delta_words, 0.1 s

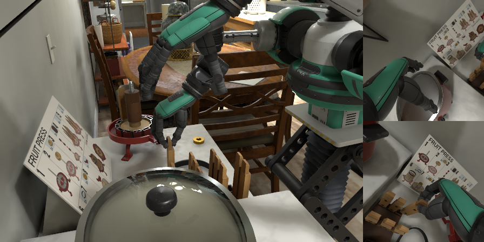R -44 380 704, -8 100 -2, -97 -8 -23, 5, tips 16 38 124, 23 58 125, 6 58 125, -10 40 59, -21 40 54. L 1 162 482, 0 100 1, 100 0 -3, 96, tips 15 12 123, 21 -106 124, 4 -106 125, -13 -107 122, -28 -104 102. Base. Camera 591, -1 42 91, 100 3 0

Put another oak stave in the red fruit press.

R left 3 up 34 away 36 ccw 5 close 5t502518493i498491496m499491495r500500499l500501498 L right 0 B500500500
